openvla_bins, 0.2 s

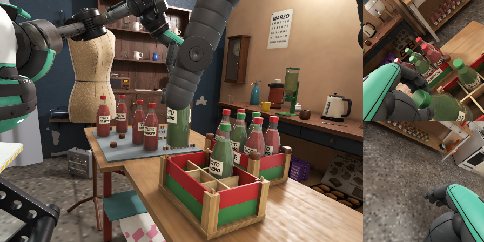R 57 -13 121, -7 98 21, 100 7 -3, 96, tips 15 -12 123, 21 106 124, 4 106 125, -13 107 122, -28 104 102. L -3 -117 667, -3 97 22, -92 6 -38, 20, tips 15 -30 124, 24 -64 125, 5 -65 125, -11 -43 55, -22 -42 51. Base. Camera 368, 6 -98 -21

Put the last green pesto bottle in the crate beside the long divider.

128 128 128 128 128 128 255 128 128 128 128 128 128 128 128 128 128 128 128 128 128 128 149 137 102 126 122 127 11 128 128 128 128 128 128 128 128 128 128 128 128 128 128 128 128 128 128
